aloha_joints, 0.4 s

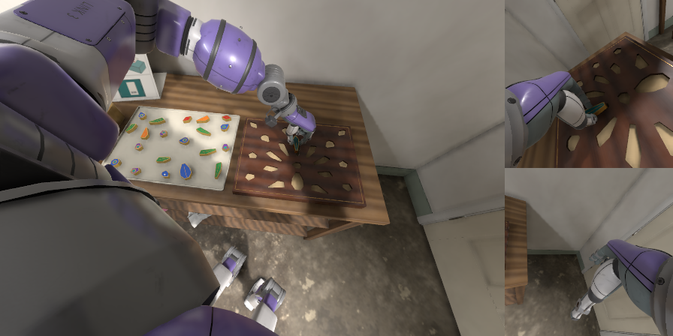R joints 125 93 -73 130 -100 85 -134, 402 -360 341, 0 0 -100, 99 -17 0, 96, tips 15 -12 123, 21 106 124, 4 106 125, -13 107 122. L joints 116 49 -121 102 84 -23 -1, 500 131 61, -1 0 -100, -57 82 0, 4, tips 15 -33 124, 16 -61 125, 7 -45 63, -10 -43 56. Torso joints 434. Base. Head 37 62. Camera 137 39 518, 38 29 -88, 61 -79 0
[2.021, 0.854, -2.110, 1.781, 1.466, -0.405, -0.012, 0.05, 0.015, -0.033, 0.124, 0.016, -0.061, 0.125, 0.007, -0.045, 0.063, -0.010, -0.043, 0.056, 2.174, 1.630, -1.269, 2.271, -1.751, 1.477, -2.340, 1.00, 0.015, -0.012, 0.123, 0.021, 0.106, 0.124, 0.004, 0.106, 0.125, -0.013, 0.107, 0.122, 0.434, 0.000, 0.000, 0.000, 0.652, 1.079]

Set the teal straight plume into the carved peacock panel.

[1.981, 0.814, -2.078, 1.719, 1.584, -0.413, -0.175, 0.00, 0.017, -0.050, 0.118, 0.018, -0.045, 0.119, 0.007, -0.045, 0.062, -0.010, -0.043, 0.056, 2.174, 1.630, -1.269, 2.270, -1.751, 1.475, -2.340, 1.00, 0.015, -0.012, 0.123, 0.021, 0.106, 0.124, 0.004, 0.106, 0.125, -0.013, 0.107, 0.122, 0.435, 0.000, 0.000, 0.000, 0.650, 1.077]
